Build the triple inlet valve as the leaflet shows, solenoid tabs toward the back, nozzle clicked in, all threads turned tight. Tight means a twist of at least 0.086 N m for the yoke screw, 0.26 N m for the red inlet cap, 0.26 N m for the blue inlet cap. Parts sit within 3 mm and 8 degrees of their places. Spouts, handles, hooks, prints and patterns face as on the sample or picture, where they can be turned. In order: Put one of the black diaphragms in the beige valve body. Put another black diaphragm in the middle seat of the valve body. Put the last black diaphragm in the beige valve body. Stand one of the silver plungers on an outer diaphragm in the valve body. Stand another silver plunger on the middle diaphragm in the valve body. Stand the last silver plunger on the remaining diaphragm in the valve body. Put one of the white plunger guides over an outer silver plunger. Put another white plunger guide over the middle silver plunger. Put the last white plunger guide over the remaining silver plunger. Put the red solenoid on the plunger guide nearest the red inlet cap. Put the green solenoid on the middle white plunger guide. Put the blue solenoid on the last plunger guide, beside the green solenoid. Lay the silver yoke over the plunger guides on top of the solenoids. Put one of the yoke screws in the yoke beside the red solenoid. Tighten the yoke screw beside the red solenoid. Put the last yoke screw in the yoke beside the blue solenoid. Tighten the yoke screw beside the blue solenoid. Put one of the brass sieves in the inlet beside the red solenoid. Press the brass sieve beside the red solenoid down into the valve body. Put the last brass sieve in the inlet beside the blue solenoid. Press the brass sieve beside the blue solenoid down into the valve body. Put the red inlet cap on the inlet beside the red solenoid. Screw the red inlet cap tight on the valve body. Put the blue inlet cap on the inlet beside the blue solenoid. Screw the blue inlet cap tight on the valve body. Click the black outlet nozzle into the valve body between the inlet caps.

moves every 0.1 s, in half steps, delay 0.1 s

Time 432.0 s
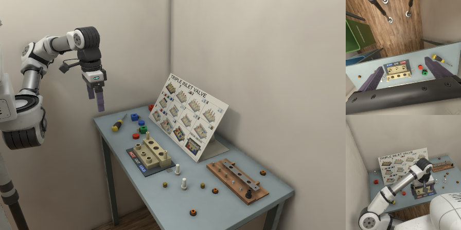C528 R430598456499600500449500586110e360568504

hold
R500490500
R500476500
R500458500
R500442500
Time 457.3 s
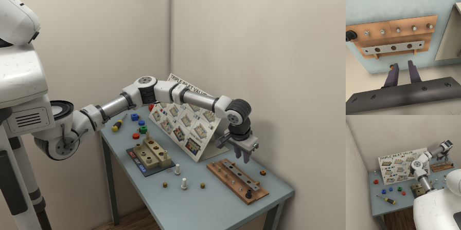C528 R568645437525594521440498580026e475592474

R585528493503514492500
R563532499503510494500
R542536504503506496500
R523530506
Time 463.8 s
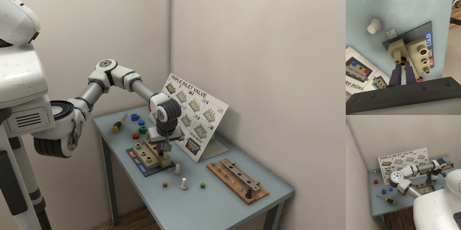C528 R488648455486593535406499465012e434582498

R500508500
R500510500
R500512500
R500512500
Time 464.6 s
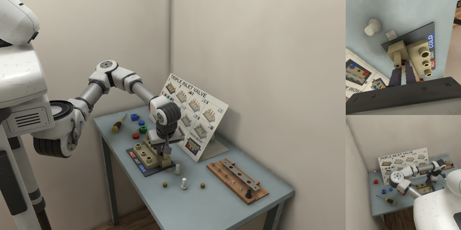C528 R488650455486592536406499465012e434583498

hold
R500510500
R500502500
hold
R500500500
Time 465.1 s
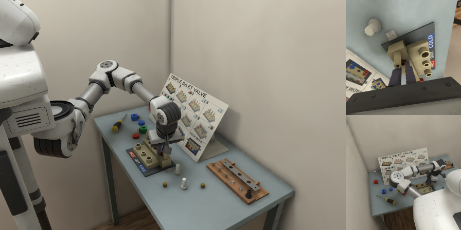C528 R488650455486592536406499465012e434583498

hold
hold
R500500500500500500510
R500500500500500500509
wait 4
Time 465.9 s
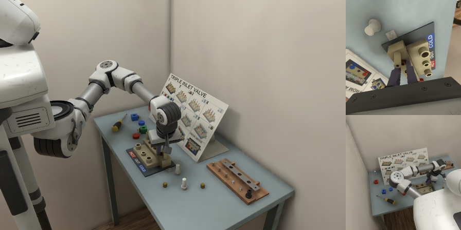C528 R488650455486592535406499465021e434583498

hold
hold
R503490496
R504478491
R507456485
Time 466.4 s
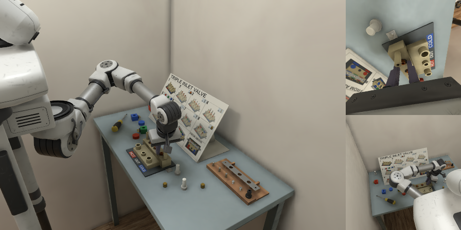C528 R488649454486593535406499465021e434583498

R512436480498500500500
R521416475496500499500
R531406475496500499500
R548408480492500497500
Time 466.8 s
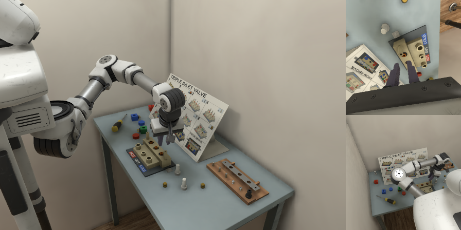C528 R492634450486593533406499465021e436577495

R568420486487500496500
R587440493481500492500
R600464496479500492500
R609490494477500492500
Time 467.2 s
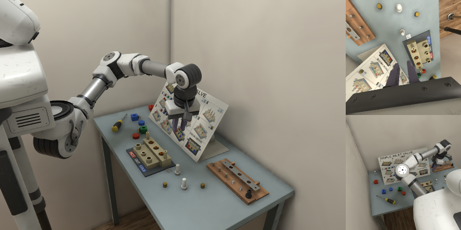C528 R507618447490597523406499465021e443573490

R609510492477500490500
R603536490479500490500
R594558489481500490500
R573580489485500493500
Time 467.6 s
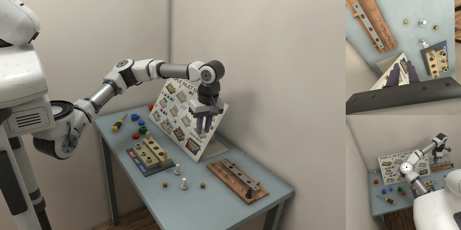C528 R529622445496600507406498465021e455579487

R550594491491500494500
R529596495494500497500
R514584499
R506566501498500498500
